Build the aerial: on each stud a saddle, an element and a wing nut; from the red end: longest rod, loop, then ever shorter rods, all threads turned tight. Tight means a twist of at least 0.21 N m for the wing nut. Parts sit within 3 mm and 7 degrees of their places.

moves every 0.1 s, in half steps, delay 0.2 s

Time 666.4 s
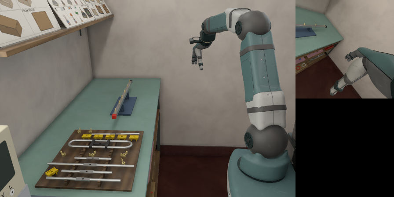C523 R562584561501600500487500599096t515488623i521606624m504606625e580524445

hold
R500498500
R500490500e500490500
R500478500e500478500
R500466500e500464500
R500458500e500458500
R500448500e500454500
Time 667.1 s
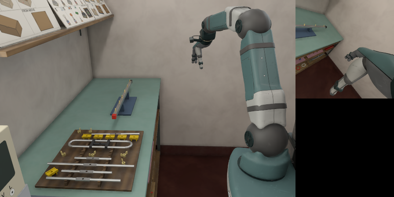C523 R562580561501600500487500599096t515488623i521606624m504606625e580520445

R500444500e500454500
R500448500e500454500
R500452500e500456500
R500458500e500456500
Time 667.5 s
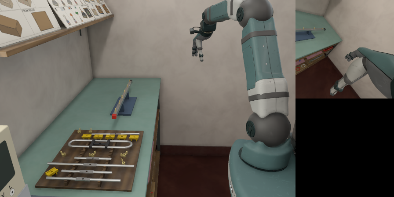C523 R562571561501600500487500599096t515488623i521606624m504606625e580511445

R500458500e500456500
R500456500e500456500
R500458500e500456500
R500456500e500456500
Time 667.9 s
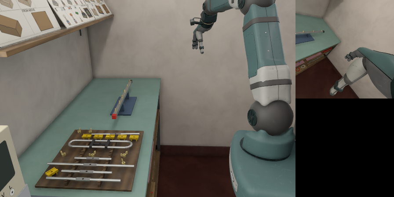C523 R562560561501600500487500599096t515488623i521606624m504606625e580502445

R500456500e500456500
R500456500e500456500
R500458500e500456500
R500454500e500456500
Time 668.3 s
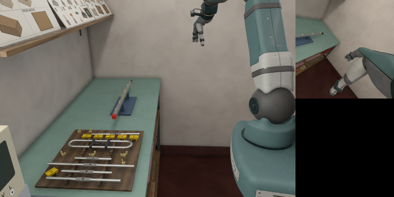C523 R562552561501600500487500599096t515488623i521606624m504606625e580493445

R500454500e500456500
R499458498e500456500
R499458498e500456500
R500456500e500456500
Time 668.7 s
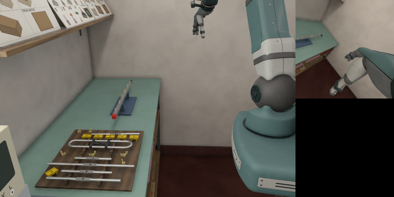C523 R562543561501600500487500599096t515488623i521606624m504606625e580484445

R500456500e500456500
R500460500e500456500
R500468500e500456500
R500478500e501468502
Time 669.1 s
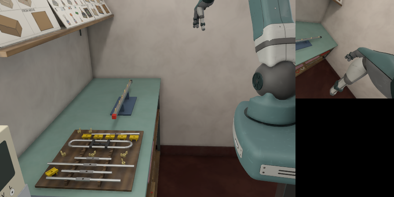C523 R562534560501600500487500599096t515488623i521606624m504606625e580475445

Re500484500
hold
R500498500
hold
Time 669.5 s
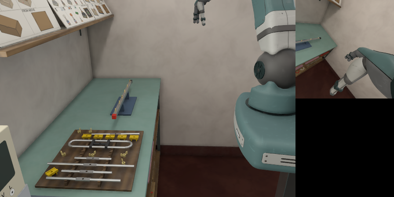C523 R562531561501600500487500599096t515488623i521606624m504606625e580470445

hold
hold
Ri499500500m500496500
Ri497500500m500476497
Ri496500500m501450480
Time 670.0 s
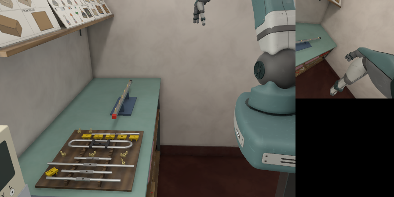C523 R562531561501600500487500599096t515488623i521606624m504603625e580471445

Ri495500500m502446456
Rm502467457
Rm501488474
hold
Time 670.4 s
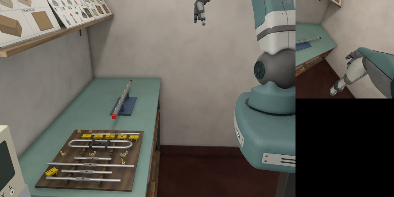C523 R562531561501600500487500599073t515488623i516605624m506546586e580471445

Rm500499495
Rt500501501i500498501
R492504492498498501500t500512502i500483502m500500497
R475512478498496499500t500512501
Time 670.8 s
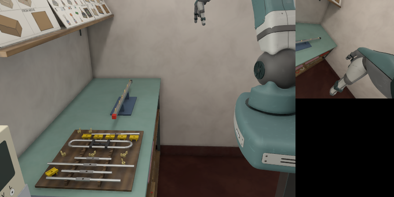C523 R562531560501600500487500599071t515488623i515604624m506544575e580471445

R453524459496490499500t500513501i500488500
R431534438491484498500t500508500i500491499
R413546419489480497500i500496500
R398556404487478497500t500503498i500495500
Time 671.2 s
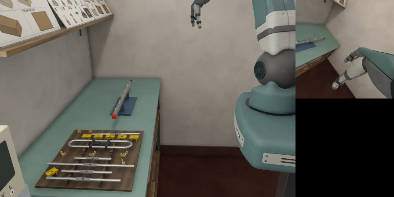C523 R553535553502600497480503598047t515504626i515586625m506544574e578469441

R395560392484476496500t500508499i500496500
R397562386484474496500t500503500i500495500
R400566381484472494500t501518499i502480497m500500498
R406568379484472494500t500504500i500496500m500499500
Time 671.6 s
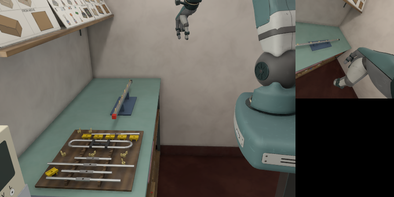C523 R534547532505599488464513592038t515509624i515580625m506544574e574466434

R409570376483470492500t501518498i501488498m500500498
R410572374485470492500t499496500i499511501m500500501
R412574373485470490500
R414578373485468490500
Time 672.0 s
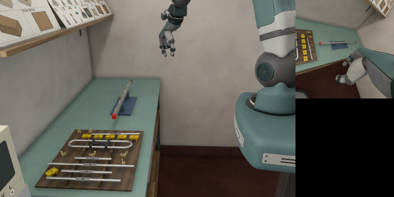C523 R516562507514597480447525581020t516522624i516570624m506544573e570466429

R415580374484466488500
R415582374486466487500
R412584373485466485500
R412586373487466485500
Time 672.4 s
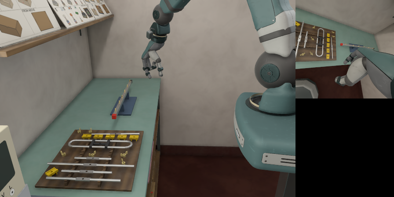C523 R499580480530592474431539561033t515514624i515580625m506544574e561468430

R423580382489468484500
R436570398492472488500
R452552418493478490500
R467536443496486493500
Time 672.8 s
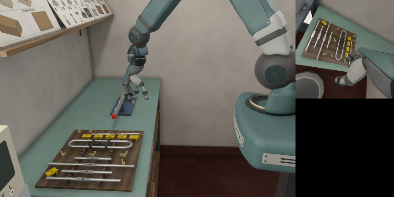C523 R485595458544586476424551542033t515514624i515580625m506544574e545475430

R483520468499492496500
R492508486
hold
hold
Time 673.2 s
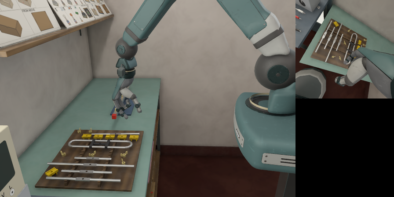C523 R482598452548585477424553537033t515514624i515580625m506544574e539478429

R500500500
B500500498
R500500500500500500500 B501500492
B501500483
B502500474
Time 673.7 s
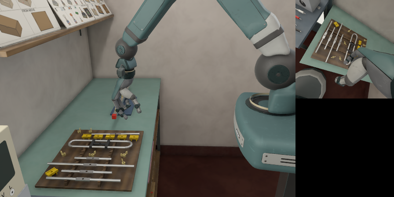C523 R482598454547585476424553538033t515514624i515580625m506544574e539478429

R501500502 B502500466
B503500458
R501500502 B503500451
B503500444
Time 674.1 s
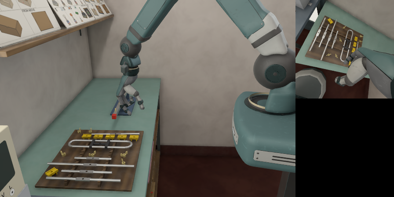C523 R486598464545585472428553544033t515514624i515580625m506544574e541478435

R501500502 B504500437
R502500501500502500500 B504500431
B505500426
B505500422
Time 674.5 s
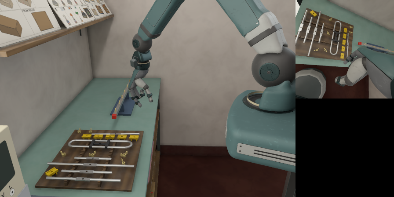C523 R497598483540585465437553556033t515514624i515580625m506544574e546478445

B506500419
B505500415
R501500502 B505500413
B506499412
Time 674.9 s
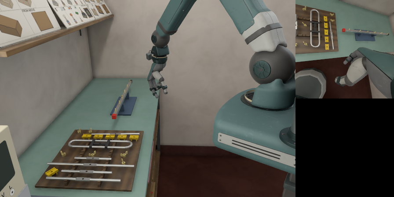C523 R516599505530585457451553570033t515514624i515580625m506544574e555478457

B506499412
B506500412
B505500413
B506500415
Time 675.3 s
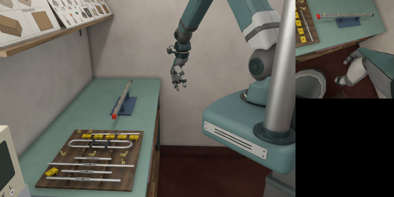C523 R546599525517585450473553580033t515514624i515580625m506544574e567478467

B506500418
B505500423
B504500427
R499498498 B504500432
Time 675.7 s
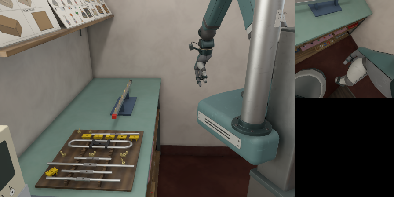C523 R570599534507585447489553584033t515514624i515580625m506544574e581478474

B504500439
B504500446
B504500453
B503500461
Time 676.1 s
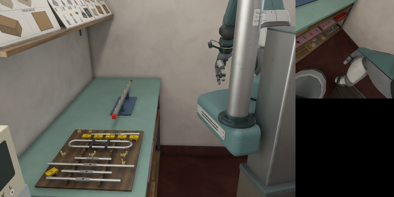C523 R594598538496585447506553585033t515514624i515580625m506544574e593478476

R498500501 B502500469
B501500477
B501500485
R498500501500498500500
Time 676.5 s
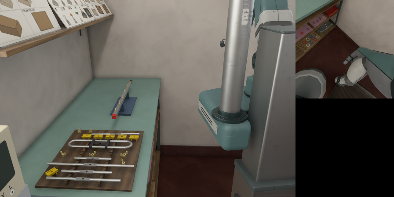C523 R604598538492585448513553584033t515514624i515580625m506544574e599478477

B505500499
B514500501
B524500501
B534500500
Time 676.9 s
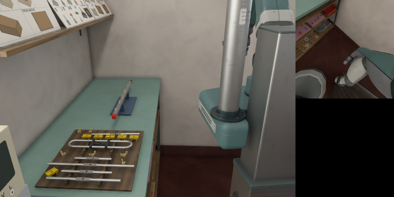C523 R605598541492585448513553584033t515514624i515580625m506544574e599478479

B543500500
R500500500 B551500500
B558500500
B564500500
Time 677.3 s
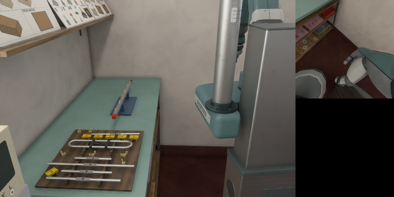C523 R603598557492585448513553584033t515514624i515580625m506544574e598478496

B569500501
B571500501
B573500502
B573500502
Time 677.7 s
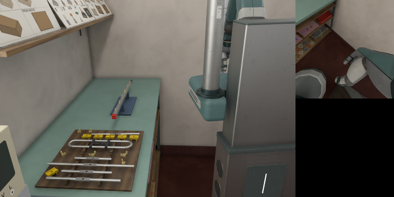C523 R601598584492585448513553584033t515514624i515580625m506544574e596478523

B572500502
B569500501
B565500501
B559500501
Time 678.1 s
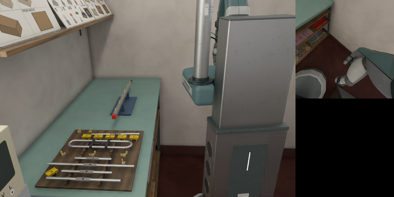C523 R599598614492585448512553584033t515514624i515580625m506544574e593478552

B552500501
B544500501
B535500501
B525500500
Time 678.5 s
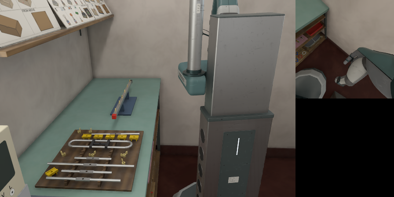C523 R597599636493585447512553584033t515514624i515580625m506544574e592478574

B515500500
B506500502
B502500509
B503500520
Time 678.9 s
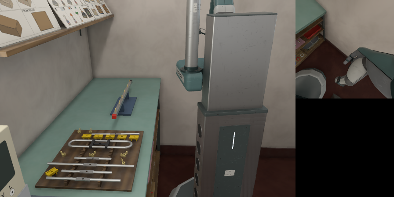C523 R596598643493585447512553584033t515514624i515580625m506544574e591478582

B505500534
B507500546
R498500501 B508500556
B509500564
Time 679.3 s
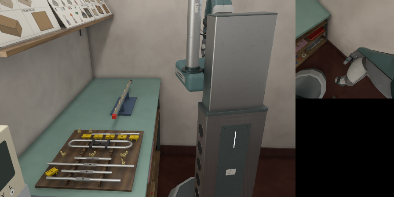C523 R583598646498585447503553585033t515514624i515580625m506544574e585478584

R498500499 B510501572
B511501578
B512501582
B512501581
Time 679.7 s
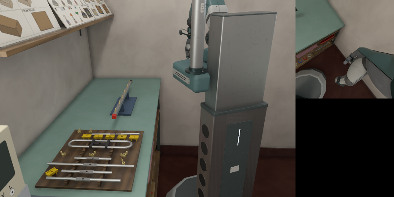C523 R558598647508585448488553584033t515514624i515580625m506544574e571478586

B512501581
B512501577
B511501572
B510501565
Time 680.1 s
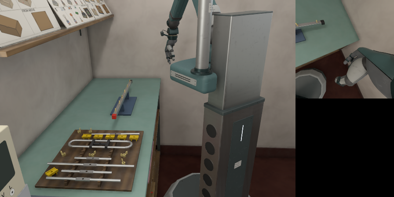C523 R525598641521585451467553578033t515514624i515580625m506544574e554478586

B508500556
B507500545
R501500502 B505500534
B503500522
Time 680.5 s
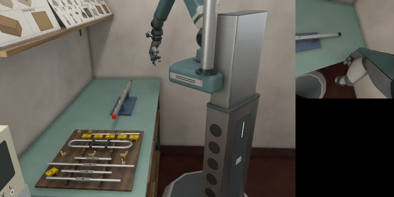C523 R508598635527585454457553573033t515514624i515580625m506544574e543478584

R502500501
B500500502
B500500501
B501500503
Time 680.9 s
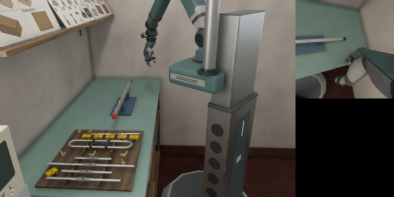C523 R503598632529585456454553571033t515514624i515580625m506544574e540478583

B501500505
B501500508
B501500509
B502500511
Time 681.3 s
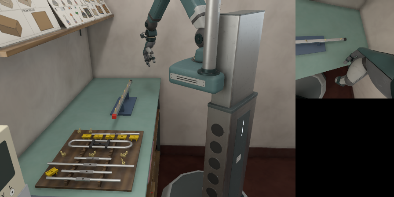C523 R502598632530585456453553570033t515514624i515580625m506544574e539478583

B502500511
B502500513
B502500514
B502500515
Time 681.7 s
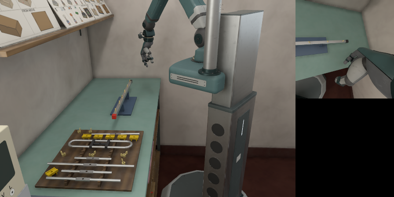C523 R497598629531585457450553569033t515514624i515580625m506544574e537478582

B502500516
B502500517
B503500517
B503500518
